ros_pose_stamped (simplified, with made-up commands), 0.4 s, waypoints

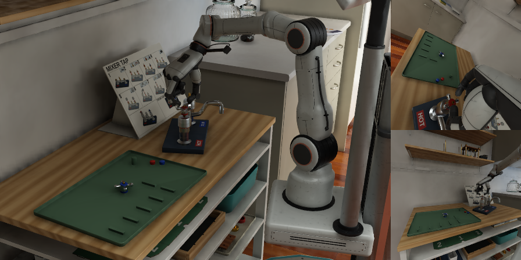R 522 -161 168, -1 0 -100, 65 76 0, 15, tips 24 41 155, 25 91 157, 9 62 96, -14 59 83, -31 58 76. Base. Camera 106 1601 857, 19 -90 -40, -98 -21 1
pose: {position: {x: 0.5225, y: -0.1609, z: 0.1681}, orientation: {x: -0.347, y: -0.938, z: 0.000, w: 0.004}}
gripper: {position: 0.0148}
thumb: {thumb_x: 0.0242, thumb_y: 0.0406, thumb_z: 0.1550}
index: {index_x: 0.0246, index_y: 0.0912, index_z: 0.1572}
middle: {middle_x: 0.0091, middle_y: 0.0623, middle_z: 0.0962}
ring: {ring_x: -0.0143, ring_y: 0.0594, ring_z: 0.0833}
little: {little_x: -0.0314, little_y: 0.0576, little_z: 0.0759}
base: {forward: 0.0000, left: 0.0000, turn_left: 0.000}

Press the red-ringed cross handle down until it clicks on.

pose: {position: {x: 0.5226, y: -0.1609, z: 0.1677}, orientation: {x: -0.347, y: -0.938, z: 0.003, w: 0.005}}
gripper: {position: 0.0086}
thumb: {thumb_x: 0.0243, thumb_y: 0.0457, thumb_z: 0.1550}
index: {index_x: 0.0245, index_y: 0.0865, index_z: 0.1571}
middle: {middle_x: 0.0091, middle_y: 0.0621, middle_z: 0.1059}
ring: {ring_x: -0.0138, ring_y: 0.0571, ring_z: 0.0938}
little: {little_x: -0.0300, little_y: 0.0554, little_z: 0.0847}
base: {forward: -0.0001, left: 0.0003, turn_left: 0.001}
